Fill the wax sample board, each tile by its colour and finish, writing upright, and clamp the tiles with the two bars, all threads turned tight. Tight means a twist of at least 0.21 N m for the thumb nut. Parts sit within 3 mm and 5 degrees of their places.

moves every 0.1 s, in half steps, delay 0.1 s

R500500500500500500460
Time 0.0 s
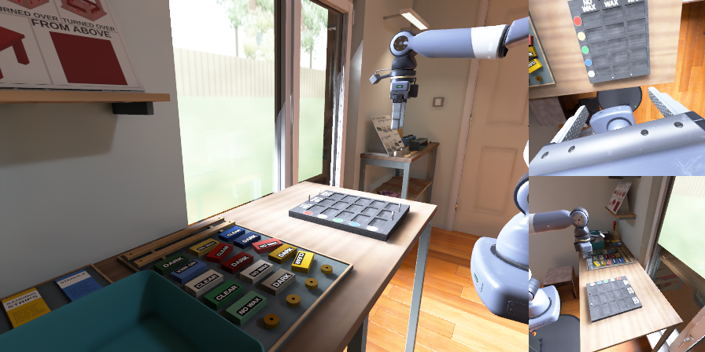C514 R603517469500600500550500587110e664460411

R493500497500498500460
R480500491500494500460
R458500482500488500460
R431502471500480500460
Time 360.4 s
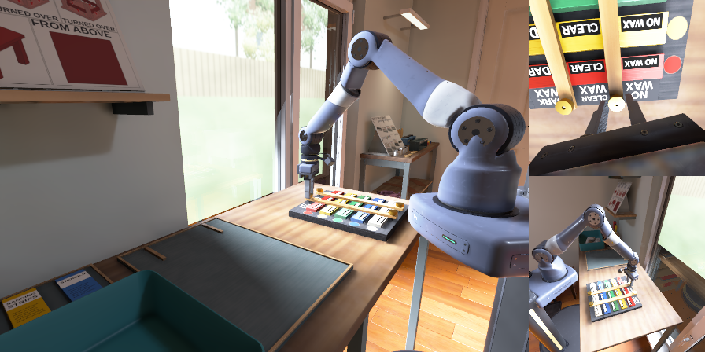C514 R543586508499600500467500405033e577463465

R501498497500384500500
R502498499500384500500
R502498499500382500500
R500500500500384500500
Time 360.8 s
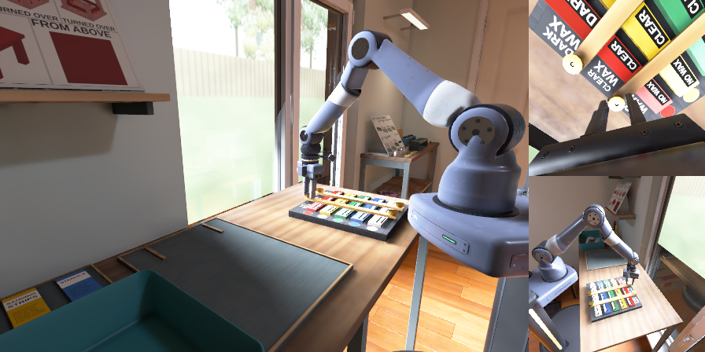C514 R543585508499600500552500415033e577462464

R500500500500386500500
R502498499501384502500
R501498497501384502500
R502498499502384499500
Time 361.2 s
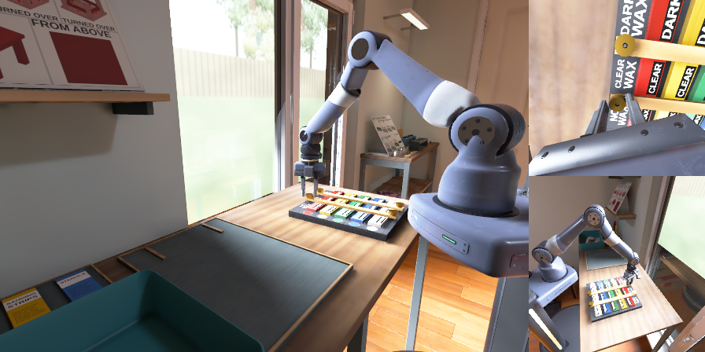C514 R543586509499600500599501487033e577463465

R502500499502384499500
R500500500500386500500
R502500499500384500500
R502498499500386500500
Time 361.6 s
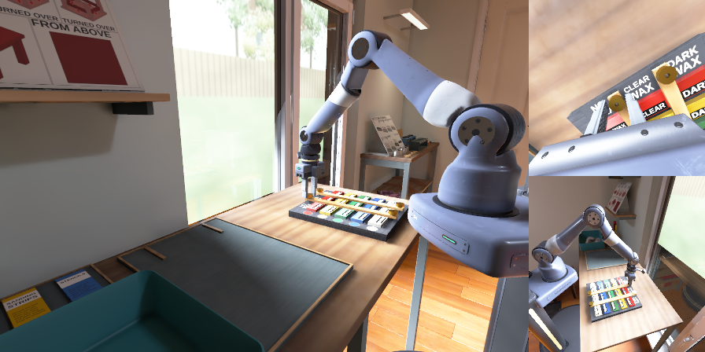C514 R543586509499600500573501568033e577463465

R501498497500382500500
R499498498500382500500
R500498500500384500500
R502498499501384502500
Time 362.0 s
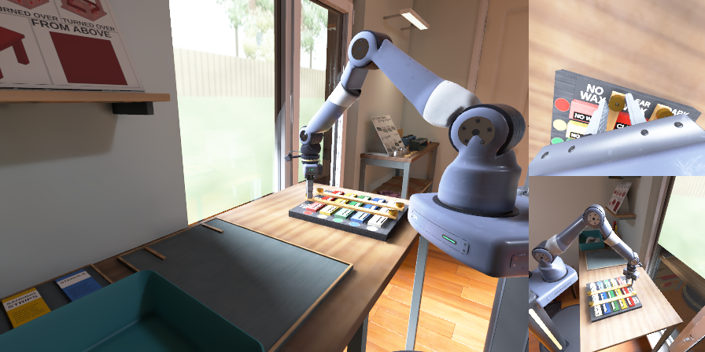C514 R543586508499600500495500600033e577463465

R502500499501386502500
R502500499502384499500
R502498499502384499500
R501498497500388500500
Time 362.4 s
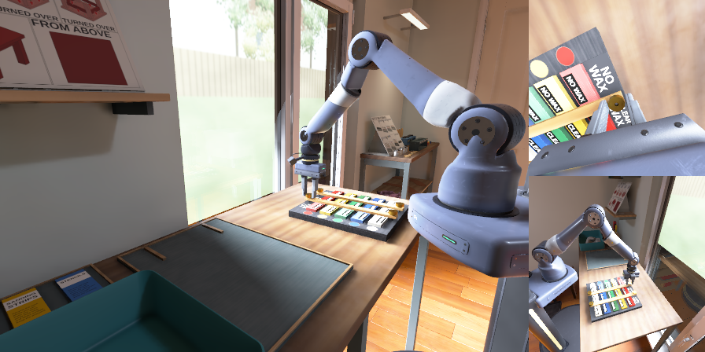C514 R543586509499600500420500560033e577463465

R502498499500408500500
R500500500501432502482
R500498500501464502500
hold
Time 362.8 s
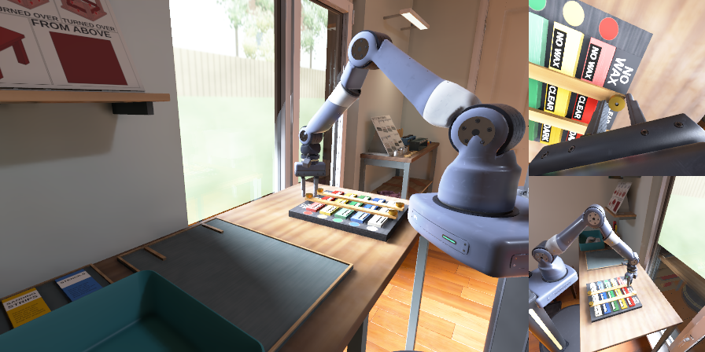C514 R543586509499600500400499492027e577463465

hold
R501498497500500500500
hold
hold
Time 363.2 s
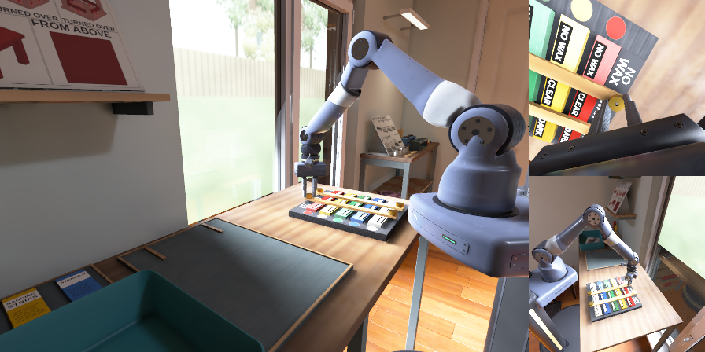C514 R543586509499600500401499490026e577463465

hold
R502498499500548500500
R502498499500598500500
R500498500500616500500
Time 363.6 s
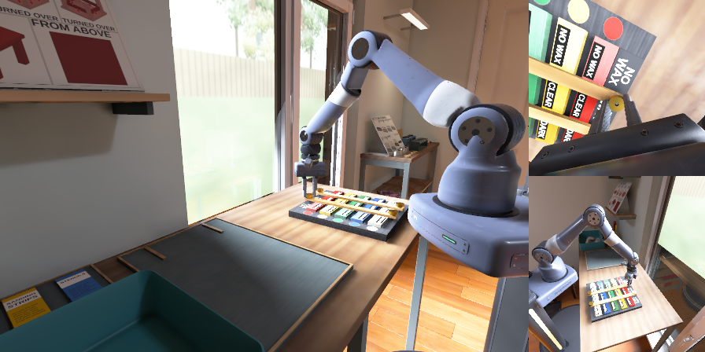C514 R543586508499600500401499515025e577463465

R500498500500614500500
R500498500500612500500
R500498500500614500500
R500498500498614501500
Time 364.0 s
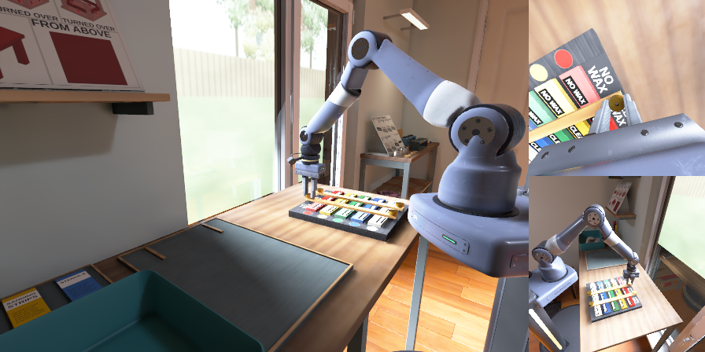C514 R543586508499600500439499579025e577463464

R500498500498616501500
R500498500500616500500
R500498500500616500500
R500498500498614501500
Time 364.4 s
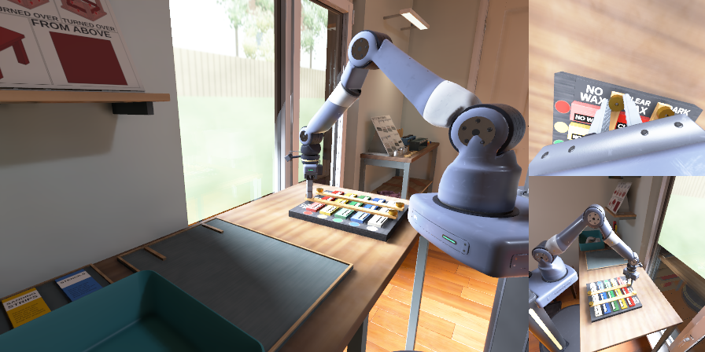C514 R543586508499600500521500598025e577463464

R500498500498614501500
R500498500500616500500
R500498500500618500500
R500498500500614500500
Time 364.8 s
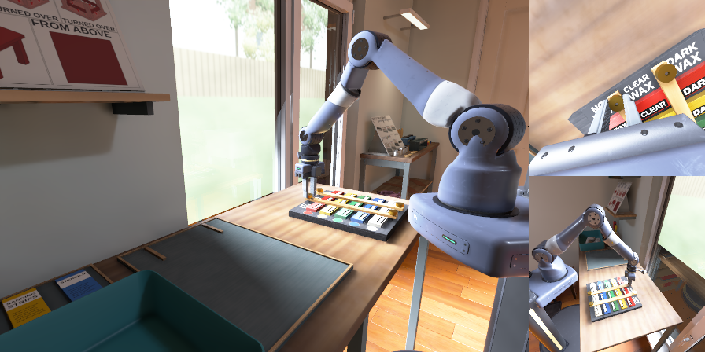C514 R543586508500600500588500547025e577463465

R500498500500610500500
R500498500500592500500
R500498500500566500500
R500498500500538500500
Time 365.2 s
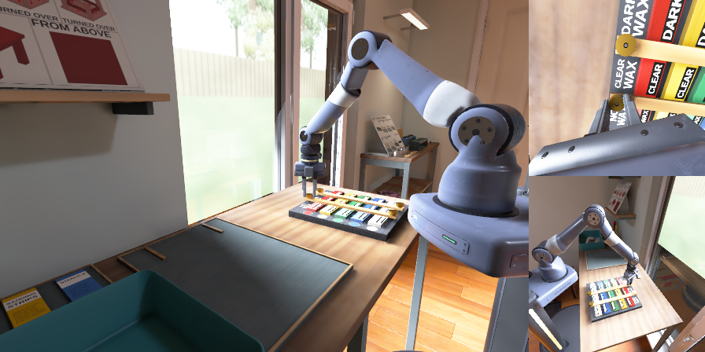C514 R543586508500600500594500466025e577463465

hold
hold
R500498500500534500500
R500498500500562500500
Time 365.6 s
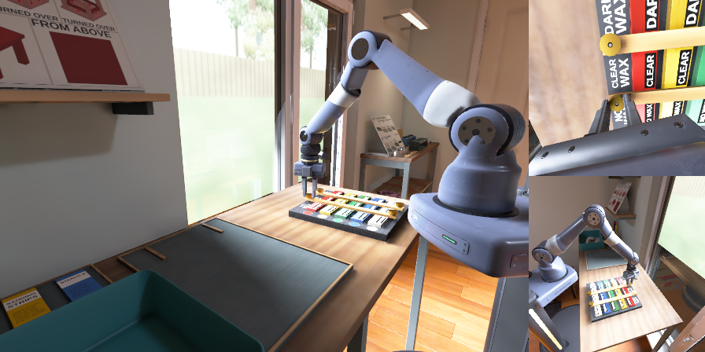C514 R543586508500600500590500456025e577463465

R500498500500548500500
hold
hold
hold
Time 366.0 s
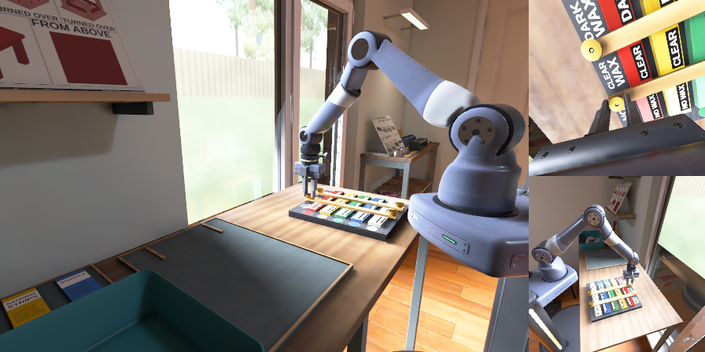C514 R543586508500600500573500432026e577463465

R500498500501502502510
R500498500501502502509
hold
hold
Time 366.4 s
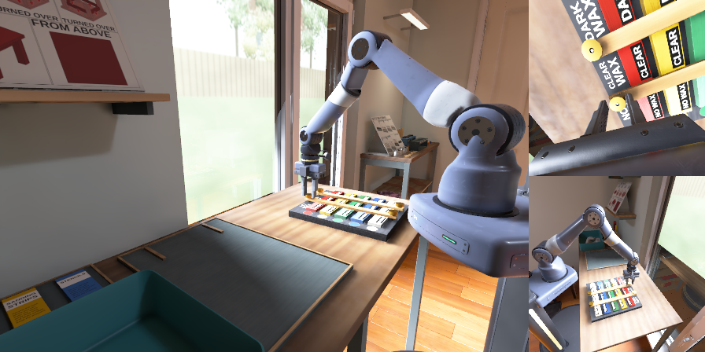C514 R543586509499600500573501431035e577463465

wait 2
R501492497
R502482496
R503472498500498500500
R505466497500492500500
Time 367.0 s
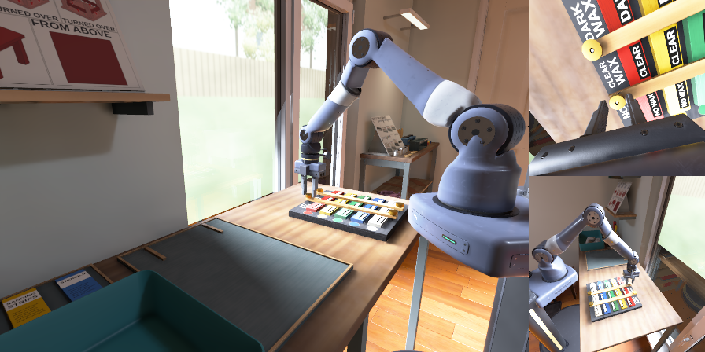C514 R543584508499600500572501431035e578461464

R514474489499476498500
R524484482500456500500
R535494473500436500500
R544496464500418500500
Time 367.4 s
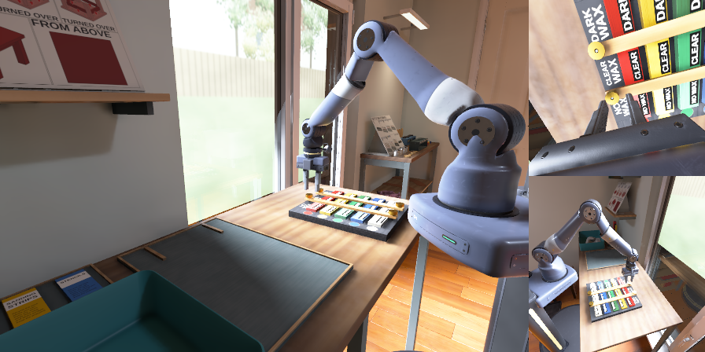C514 R546579506499600500584501445035e580457461

R549498461500408500500
R553498461500404500500
R555500460499402498500
R552500459499402498500
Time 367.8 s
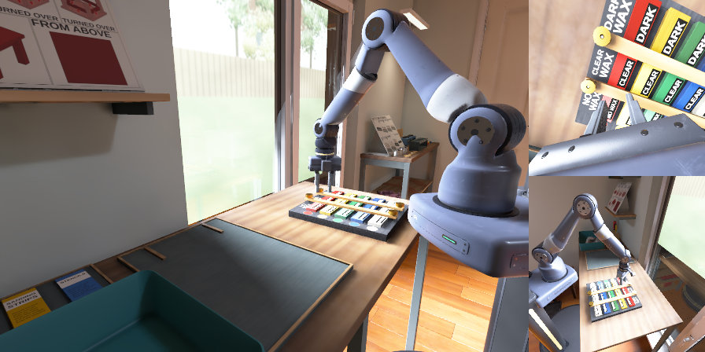C514 R556578499499600500600501508035e585451458

R550500460499402498500
R550498460500404500500
R550498460500404500500
R552500459500402500500
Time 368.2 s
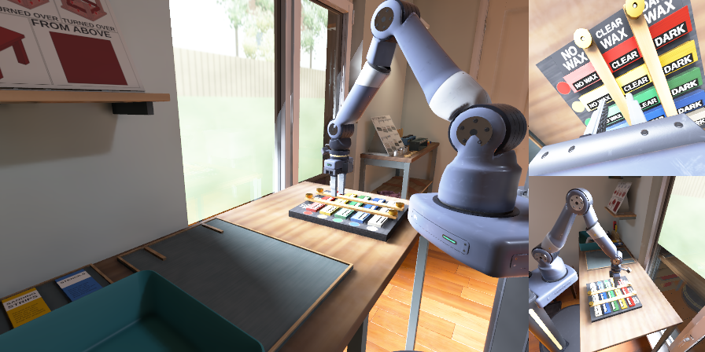C514 R567579490500600500569500573035e590446455

R553500461500402500500
R552498462500404500500
R550500460499404498500
R550500460499402498500
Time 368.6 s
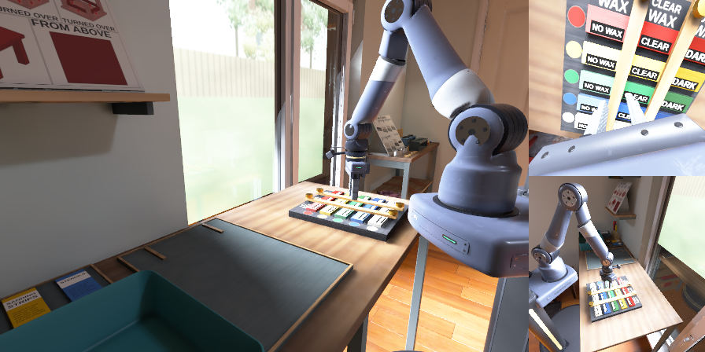C514 R579578482500600500503500600035e595442453

R550500460500404500500
R552500459500402500500
R550500463500406500500
R548498464500408500500
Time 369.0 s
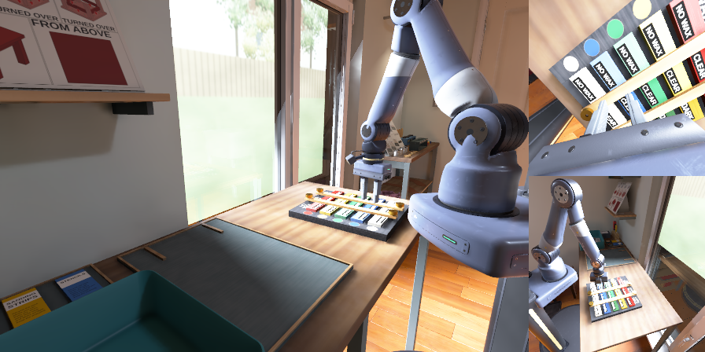C514 R590579473500600500435500576035e600439451

R543498467500418500500
R537500469500426500500
R530500476500440500500
R526500481500452500500
